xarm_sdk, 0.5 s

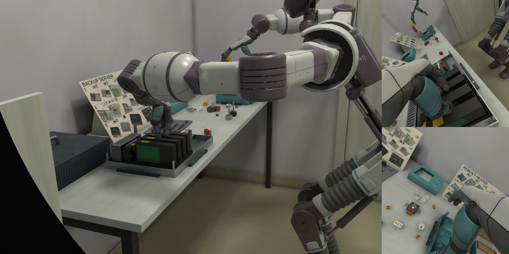R 581 -464 1014, 0 0 -100, 100 0 0, 119, tips 21 -28 143, 30 144 145, 6 145 145. L 591 462 905, -1 0 -100, -1 100 0, 29, tips 22 -34 152, 30 -83 154, 6 -85 155. Base. Camera -32 1628 1325, 38 -88 -29, -92 -39 -4
right.set_servo_cartesian([581.3, -464.0, 1013.6, 180.0, 0.1, 89.9])
right.set_gripper_position(850)
right.move_thumb(21.4, -28.3, 143.1)
right.move_index(30.5, 143.9, 144.8)
right.move_middle(6.2, 144.8, 145.1)
left.set_servo_cartesian([590.9, 462.0, 905.2, 179.7, -0.4, -179.4])
left.set_gripper_position(210)
left.move_thumb(22.0, -33.9, 152.5)
left.move_index(30.3, -82.8, 154.2)
left.move_middle(6.3, -84.6, 154.6)
base.move(0.0, 0.0, 0.0)

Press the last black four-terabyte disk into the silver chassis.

right.set_servo_cartesian([581.4, -463.6, 1013.9, 180.0, 0.1, 89.9])
right.move_thumb(21.8, -28.4, 143.2)
right.move_middle(6.2, 144.2, 145.8)
left.set_servo_cartesian([590.7, 462.7, 913.9, 179.7, -0.4, -179.4])
left.set_gripper_position(281)
left.move_thumb(20.9, -25.7, 153.6)
left.move_index(29.3, -85.8, 155.2)
left.move_middle(5.5, -84.8, 154.6)
base.move(-0.2, 0.1, 0.0)
